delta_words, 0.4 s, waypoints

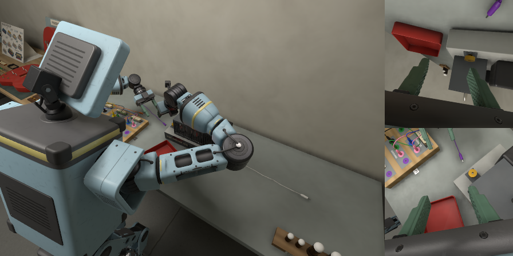R -129 605 729, -30 82 49, 85 0 52, 60. L -233 731 888, 52 58 -63, 77 -1 64, 60. Base. Camera 864, -1 70 72, 100 1 0

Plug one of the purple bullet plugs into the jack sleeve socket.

R left 1 up 1 near 1 tipaway 0 L left 1 up 1 near 1 tipaway 0 B561470500
